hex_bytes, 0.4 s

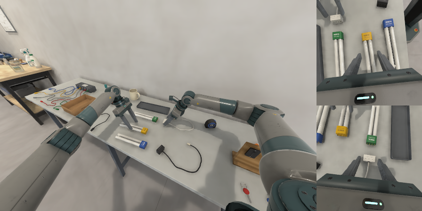R 65 559 568, -43 88 18, 40 0 92, 66. L -176 550 521, 38 91 -15, -36 0 -93, 62. Camera 597, 0 59 80, 100 0 0

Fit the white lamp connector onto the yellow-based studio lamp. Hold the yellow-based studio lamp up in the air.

7FD8048A87FF7E28008B78067F39097F08007FD9CD
